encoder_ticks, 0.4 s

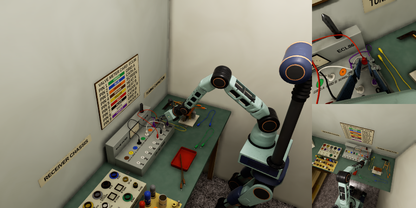R joints -25 45 -20 109 7 -18 15, 694 55 112, 74 -7 -67, -10 -99 -1, 23. Torso joints 380. Base. Camera -104 1265 1226, 47 -68 -56, -83 -56 0
1764,2558,1825,3292,2130,1844,2217,23,380,0,0,2048

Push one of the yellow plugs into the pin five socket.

1721,2491,1777,3338,2067,1874,2129,23,380,0,0,2048
